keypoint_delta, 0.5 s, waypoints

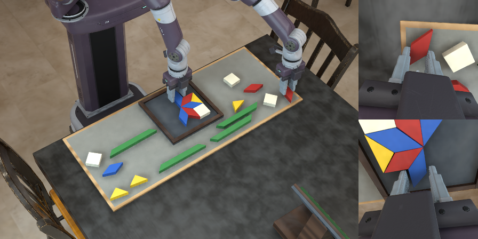R 32 1447 1262, 0 100 0, -81 0 -59, 40. L 442 1454 1309, 7 99 -10, -88 1 -47, 31. Base. Camera 1488, 2 78 62, 100 -3 0

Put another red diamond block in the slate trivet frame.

R499492501496499495504499502 L500492500505499503493500497 B500500500
